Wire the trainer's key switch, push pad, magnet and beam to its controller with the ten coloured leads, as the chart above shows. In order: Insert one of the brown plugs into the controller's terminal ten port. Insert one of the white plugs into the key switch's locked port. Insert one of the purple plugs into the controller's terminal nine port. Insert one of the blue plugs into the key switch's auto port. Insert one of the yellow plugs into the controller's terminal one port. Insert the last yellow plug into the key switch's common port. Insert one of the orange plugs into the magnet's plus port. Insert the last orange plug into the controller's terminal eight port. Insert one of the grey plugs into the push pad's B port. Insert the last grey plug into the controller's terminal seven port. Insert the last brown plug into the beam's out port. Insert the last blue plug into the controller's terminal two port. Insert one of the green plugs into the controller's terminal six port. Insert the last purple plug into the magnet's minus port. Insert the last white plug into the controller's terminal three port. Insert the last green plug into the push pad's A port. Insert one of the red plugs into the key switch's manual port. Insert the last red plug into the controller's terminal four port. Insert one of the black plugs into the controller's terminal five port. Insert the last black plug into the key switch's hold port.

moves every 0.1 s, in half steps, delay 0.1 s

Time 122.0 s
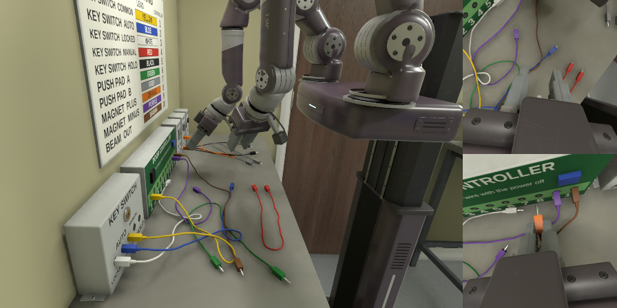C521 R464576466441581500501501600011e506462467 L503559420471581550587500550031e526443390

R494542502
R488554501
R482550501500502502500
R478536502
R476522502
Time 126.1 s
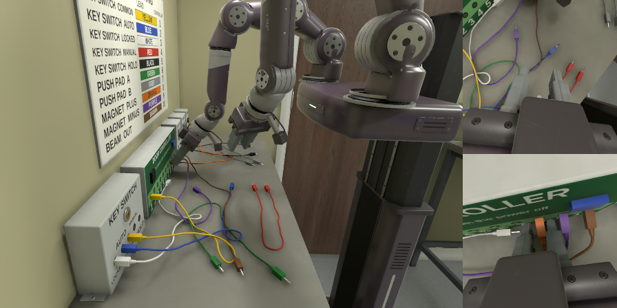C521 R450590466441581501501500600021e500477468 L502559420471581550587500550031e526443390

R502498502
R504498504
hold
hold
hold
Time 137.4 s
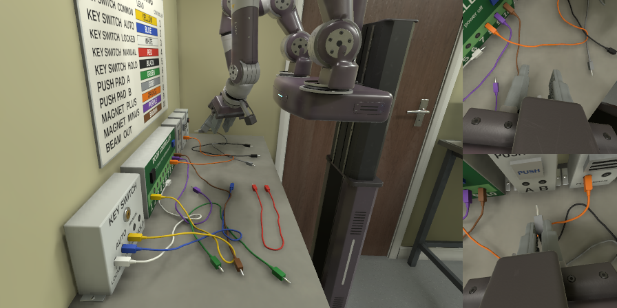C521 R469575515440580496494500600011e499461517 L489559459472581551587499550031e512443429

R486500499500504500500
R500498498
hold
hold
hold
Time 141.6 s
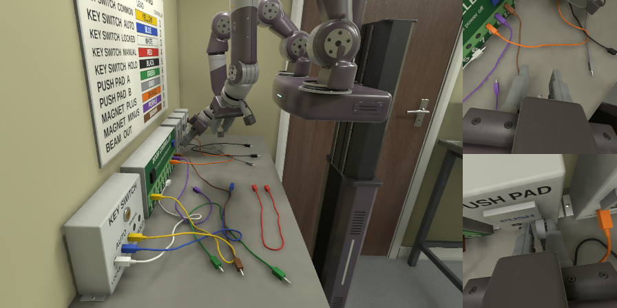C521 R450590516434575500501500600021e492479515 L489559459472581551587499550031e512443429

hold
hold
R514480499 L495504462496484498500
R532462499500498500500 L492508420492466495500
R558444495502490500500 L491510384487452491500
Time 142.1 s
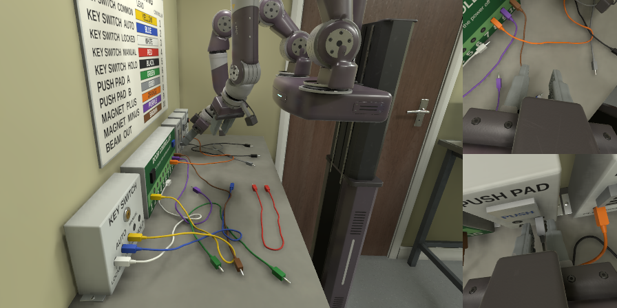C521 R452588516433575500501500600021e492477515 L488559454469583547583499556031e512443427

R578438492502476500503 L488514367485442489500
R585446483500454498500 L487516357485438487500
R580462478498436496500 L487516357487438485500
R570476474498426496500 L487514365489440483500
R560488475498422498504 L491512384491448485500
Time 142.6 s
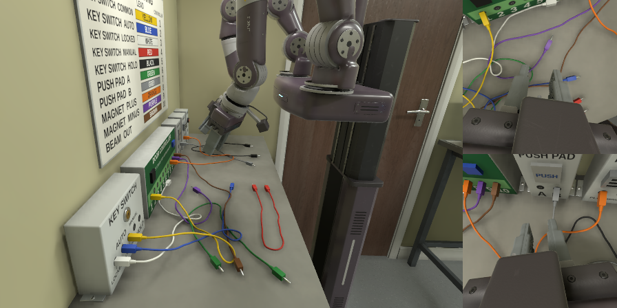C521 R472575512439576478465499594024e499464524 L485563419462590520545499589031e514443411

R554494474500422498500 L494506428493468491500
R554496476500422496500 L500502470496486496500
R557496480502422496500
R557498483502422498500
R557498483502422498500
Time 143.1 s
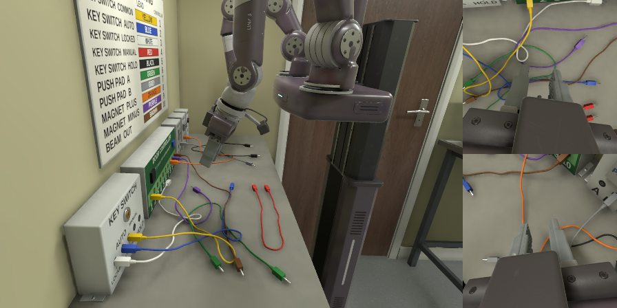C521 R487574506473578444410499543028e500461539 L484565406464593510526500596031e514443404

R557498485502422498503
R557498487502424500500
R557500489502422500500 L502498500
R557500489502422500500
R558504491504424500500
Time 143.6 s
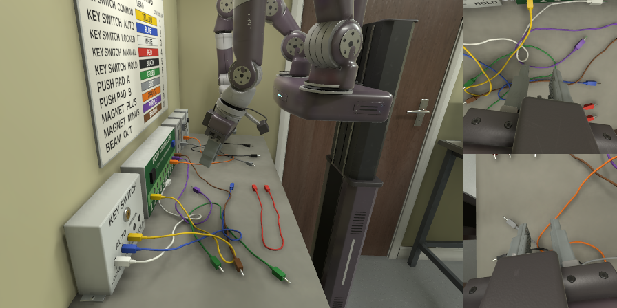C521 R501574502514580442403499475031e495460535 L484565406464593510526500597031e515443404

R556512494504424502500
R552524496502426502500
R542544499502442502500
R528558500502462500500
R516542501500480500500
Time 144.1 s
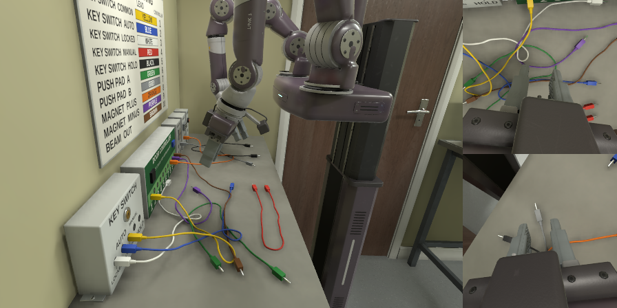C521 R512583501542582460431500428031e488468524 L484565406464593510526500597031e515443404

hold
hold
hold
hold
hold
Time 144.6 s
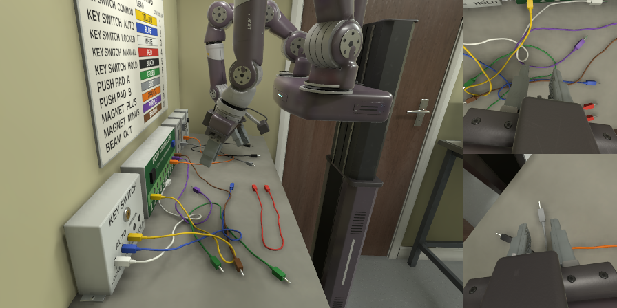C521 R512585501543582461433500426031e488470523 L484565406464593510526500597031e515443404

R515524487
R528548476502502502500
R530558476
R521554484
R511540493
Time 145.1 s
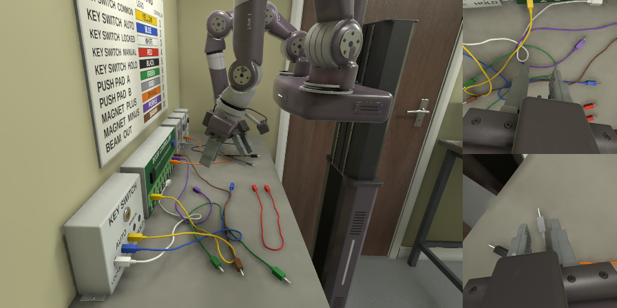C521 R516595496543582462433500426031e487478519 L484565406464593510526500597031e515443404

R504526500
R500516502
R502512502500502500485
R502508502
R502504500
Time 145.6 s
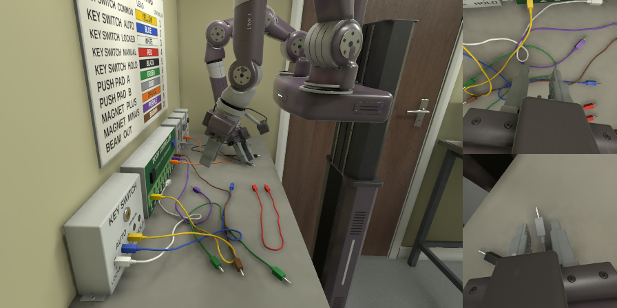C521 R517601496542582461432500427018e486485518 L484565406464593510526500597031e515443404

R502504500
R502504500
R502504502
R502504502
hold
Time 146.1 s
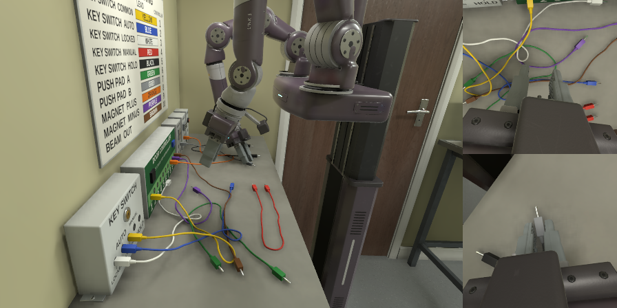C521 R517602496542582461432500427016e486487518 L484565406464593510526500597031e515443404

hold
R502502500500500502484
hold
hold
hold
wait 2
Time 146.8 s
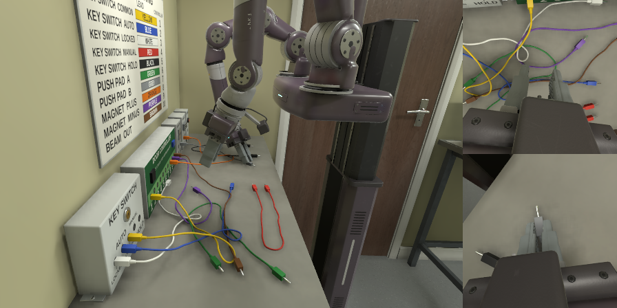C521 R517602496541582461432500427011e486487518 L484565406464593510526500597031e515443404

R498468496500508500500
R489434487500520500500
R474416470500542498500
R462422455500562498500
R454436449500572498500
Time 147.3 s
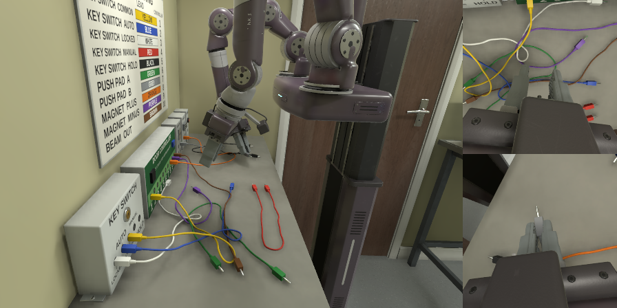C521 R512587490529583452414500449011e490471518 L484565406464593510526500597031e515443404

R452452450498576500500
R450462452498578500500
R450468454500580500500
R450474456500578502500
R451478458500578502500
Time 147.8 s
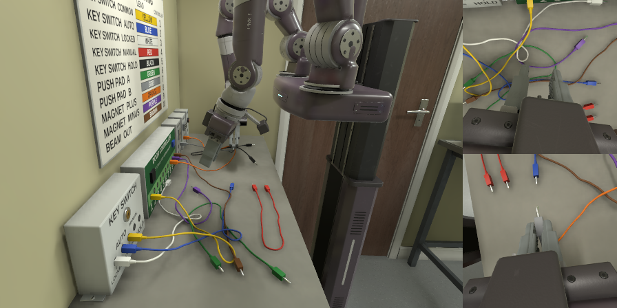C521 R500578479495582443400501510011e497463512 L484565406464593510526500597031e515443404

R451482460500578502500
R451486462500578502500
R449490464502578502500
R451492466502578502500
R451494466502578504500
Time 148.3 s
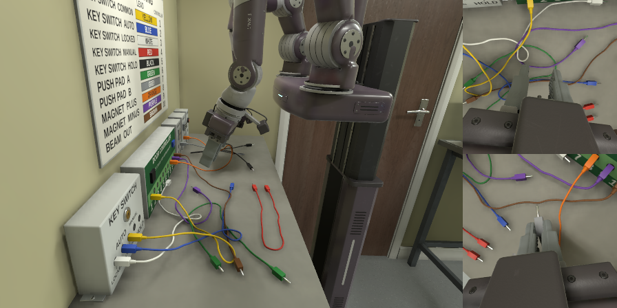C521 R486575467457582463435501576011e511459488 L484565406464593510526500597031e515443404

R449496466502578504500
R439500467502578504500
R431504469500574502500
R430506475500556500500
R433508485500534500500
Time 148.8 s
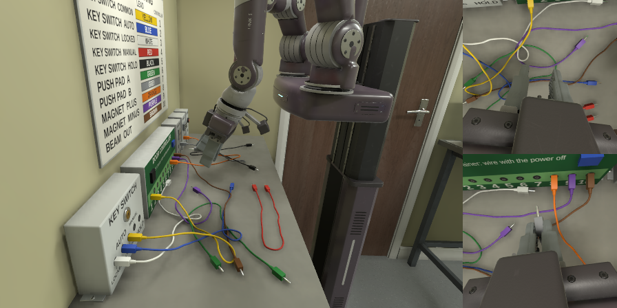C521 R471575459443582494490500600011e516461474 L484565406464593510526500597031e515443405

R457504493
R484500499498504502500
hold
hold
hold
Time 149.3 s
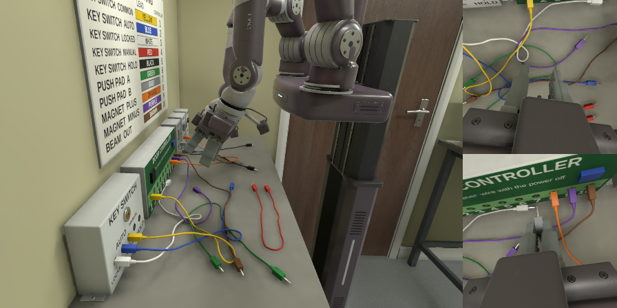C521 R464576458442582500500500600011e512464471 L484565406464593510526500596031e515443405

hold
hold
hold
hold
hold
hold
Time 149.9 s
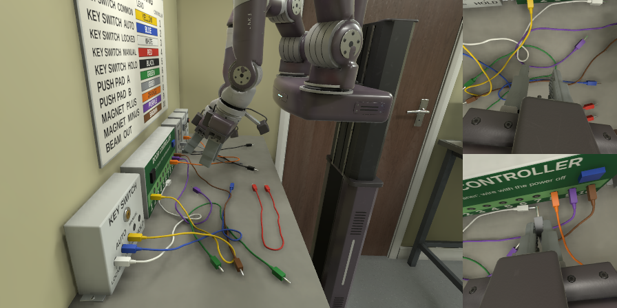C521 R463576458442582500500500600011e512464471 L484565406464593510526500597031e515443404

R502498502
hold
R502504502
R498524500
R494542500500502502500
R488550501
R484546499
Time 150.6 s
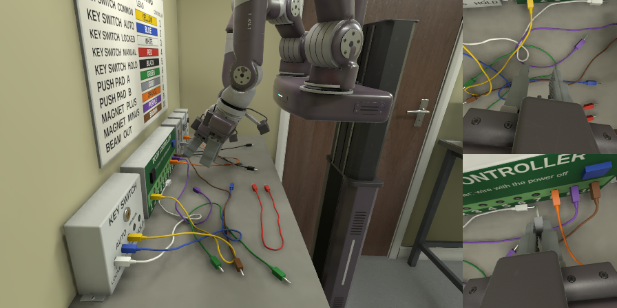C521 R462581457442582501501500600011e510468470 L484565406464593510526500597031e515443404

R480532500
R478520500
R478510502
R480504502
R482500501
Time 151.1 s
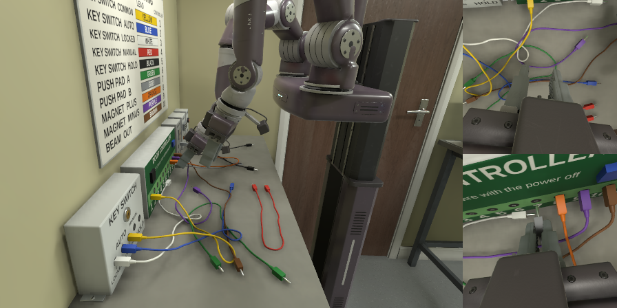C521 R456590457442581501501500600011e506477470 L484565406464593510526500597031e515443405

R486498501
R492496501
hold
hold
R494496500
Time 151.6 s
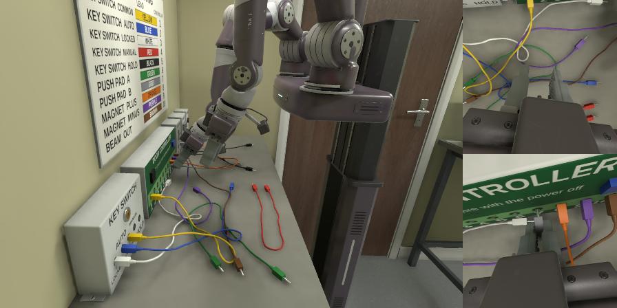C521 R454590457442582501501500600011e505478471 L484565406464593510526500597031e515443404

R490498501
R486498501
R486498501
R486498501
R484498501
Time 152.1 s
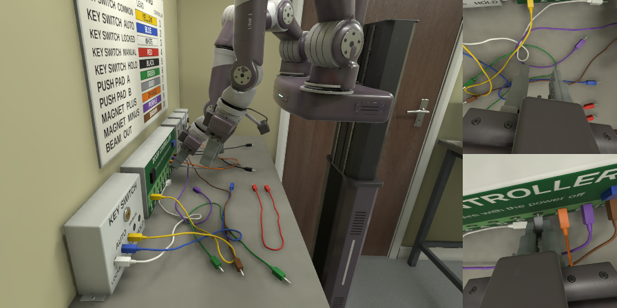C521 R452590457443582501501500600011e504478471 L484565406464593510526500597031e515443404

R482498501
R480498502
R480498500
R482498499
R480498500
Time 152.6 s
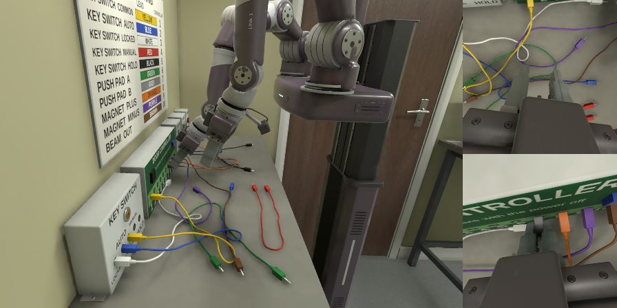C521 R451590457443582501501500600011e503479472 L484565406464593510526500597031e515443404

R478498500
hold
hold
R488498501
R496498500498500504510
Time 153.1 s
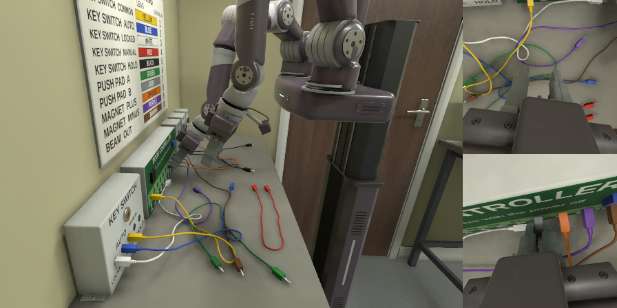C521 R451590457443582501501500600011e502479472 L485564406463593510526500597031e515443404

R498498500
hold
hold
hold
hold
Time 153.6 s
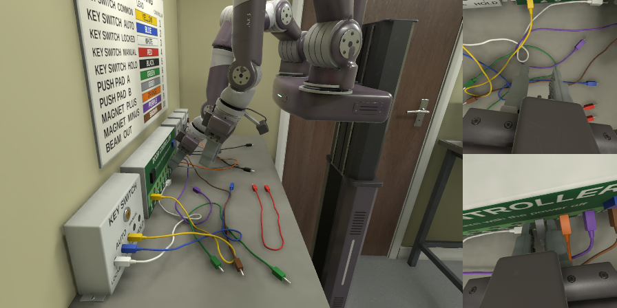C521 R450590457442581500501500600021e503479472 L484565406464593510526500596031e515443404

hold
hold
hold
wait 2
R502498504
R502498504
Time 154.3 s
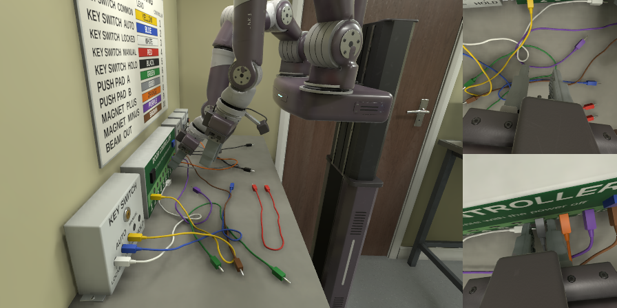C521 R450590457442581500501500600021e503479472 L484565406464593510526500597031e515443404

hold
hold
R516480503 L505478488502508506500
R532460501 L510458471505518512500
R556442492500490502500 L523440456505524516500
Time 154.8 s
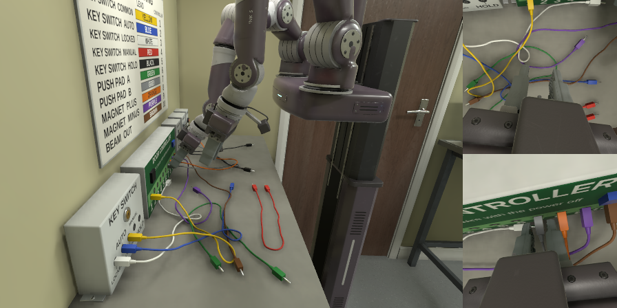C521 R453586457442582500501500600021e505474471 L484560403461591513532500595031e517440400

R574438476500478502504 L536434451507528517500
R577448456500454500500 L552432452509528517500
R567464437500434498500 L565436455509526515500
R552484428500426498500 L567446463507524513500
R542498424500424498504 L560456473507520511500
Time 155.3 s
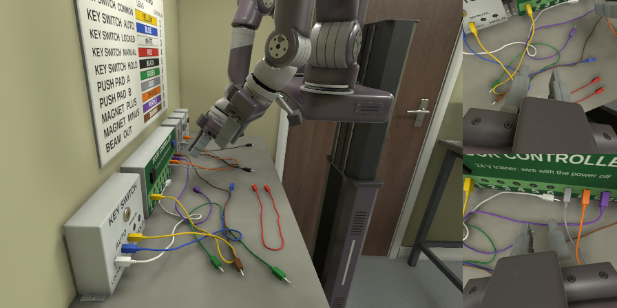C521 R470575444447581476458500591025e515463472 L498544390453584529553501585031e535429388

R538504425498420498500 L537474485
R538504425498420496500 L514492495502504500500
R538504427498420496500
R539502429498422498500
R541504431498420498500 L502498502
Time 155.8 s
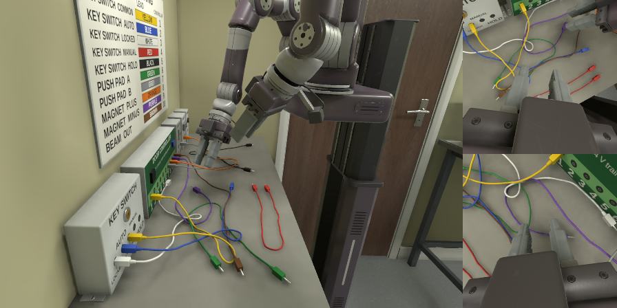C521 R479576427472582450413500549029e513465473 L503541388453582533558500582031e540428386

R543502432498420496500
R543504436500420496500
R541504441500424498500
R536504451498434498500
R527502464498446498500
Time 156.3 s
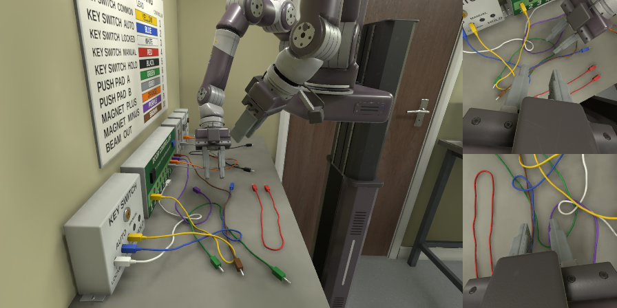C521 R488578409511582444402500482029e507470466 L503541388453582533558500582031e540428386

R517500481500468500500
hold
hold
hold
hold
